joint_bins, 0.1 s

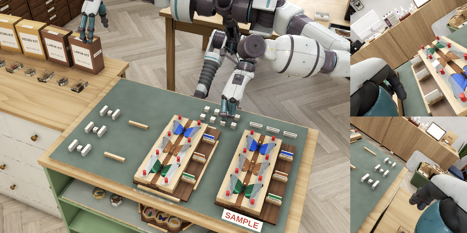R joints 36 86 35 130 86 -91 38, 540 -428 233, 0 0 -100, 100 0 0, 119, tips 21 -14 152, 30 130 154, 6 130 155. L joints 120 59 -71 127 55 -84 66, 714 200 116, 13 0 -99, -99 -1 -13, 27, tips 24 -25 133, 25 -91 135, 9 -54 93. Torso joints 275. Base. Camera 1681 392 988, -69 -28 -67, -38 93 0

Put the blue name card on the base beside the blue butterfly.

128 128 128 128 128 128 128 255 128 128 128 128 128 128 128 128 128 127 131 129 130 129 129 127 58 128 128 128 128 128 128 128 128 128 128 128 128 128
